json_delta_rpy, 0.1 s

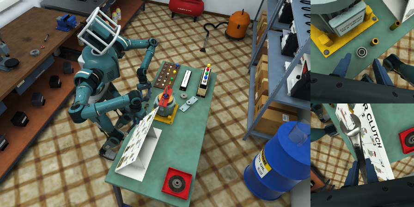R 430 -346 1101, 0 0 -100, 98 -20 0, 17. L 337 84 834, 32 -37 -87, -76 -65 0, 53. Base. Camera 737 -1047 2150, -18 63 -76, 95 32 4

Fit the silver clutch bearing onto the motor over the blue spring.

{"right": {"grip": 0.00}, "left": {"position": {"x": 0.2, "y": -0.4, "z": -0.3}}}
